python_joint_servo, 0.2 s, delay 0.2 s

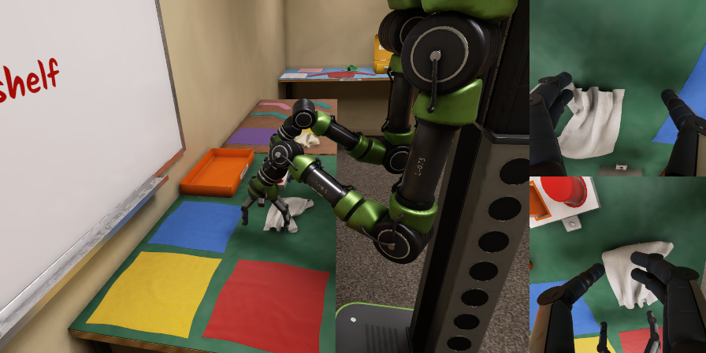R joints -15 -8 133 -14 -87 -161, 429 -157 102, 0 1 -100, -99 14 0, 32, tips 0 -25 145, 12 24 147, -12 24 147. L joints -31 -2 116 -21 -80 -149, 453 43 46, -1 0 -100, 100 5 -1, 111, tips 0 65 146, 12 -63 147, -12 -64 147. Torso joints 599. Base. Camera 252 822 614, 22 -86 -46, -98 -21 -6
right.servo_j([-0.255, -0.148, 2.317, -0.247, -1.510, -2.807])
right.gripper.move(0.032)
right.move_thumb(0.000, -0.025, 0.145)
right.move_index(0.012, 0.024, 0.147)
right.move_middle(-0.012, 0.024, 0.147)
left.servo_j([-0.543, -0.035, 2.027, -0.374, -1.401, -2.598])
left.gripper.move(0.111)
left.move_thumb(0.000, 0.065, 0.146)
left.move_index(0.012, -0.063, 0.147)
left.move_middle(-0.012, -0.064, 0.147)
torso.move(0.599)
base.move(0.000, 0.000, 0.000)

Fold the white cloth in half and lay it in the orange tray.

right.gripper.move(0.031)
left.servo_j([-0.556, -0.034, 2.025, -0.382, -1.405, -2.585])
left.gripper.move(0.100)
left.move_thumb(0.000, 0.059, 0.146)
left.move_index(0.012, -0.057, 0.147)
left.move_middle(-0.012, -0.059, 0.147)
